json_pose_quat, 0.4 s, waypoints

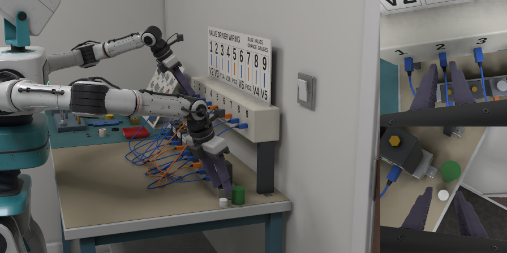R 631 -299 64, 34 16 -93, 43 -90 0, 42. L 653 296 228, 54 5 -84, 10 -100 0, 23. Base. Camera 264 -1794 626, 18 95 -24, 98 -19 -2
{"right": {"position": [0.631, -0.299, 0.064], "rotation": [0.042, -0.958, -0.215, -0.188], "gripper": 0.042}, "left": {"position": [0.653, 0.296, 0.228], "rotation": [0.013, -0.957, -0.047, -0.285], "gripper": 0.023}, "base": [0.000, 0.000, 0.000]}

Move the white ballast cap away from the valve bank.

{"left": {"position": [0.573, 0.303, 0.267], "rotation": [0.009, -0.962, -0.070, -0.264], "gripper": 0.050}}
